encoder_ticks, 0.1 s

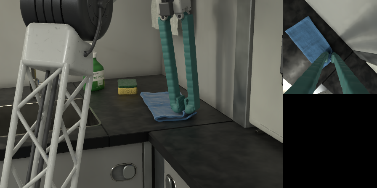R joints 14 17 70 -6 91 11, 805 -232 1125, 1 -12 -99, -43 -90 10, 14. Torso joints 174. Camera -492 -319 1527, 95 16 -28, 16 -99 -2
2207,2243,2840,1975,3084,2176,14,174

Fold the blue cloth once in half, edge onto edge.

2222,2236,2848,1981,3076,2162,22,174
